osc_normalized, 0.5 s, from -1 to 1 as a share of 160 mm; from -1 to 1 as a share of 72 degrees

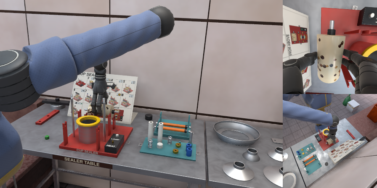R 751 -216 126, 0 -1 -100, -100 0 0, 69, tips 0 -46 176, 15 45 178, -15 45 178. Base. Camera -452 -701 659, 93 20 -32, 22 -97 4

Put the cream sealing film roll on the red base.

[-0.019, 0.039, -0.068, -0.004, 0.001, 0.000, 0.28, 0.000, 0.000, 0.000, 0.000, 0.000, 0.000, 0.000, 0.000, 0.000, 0.000, 0.000, 0.000]
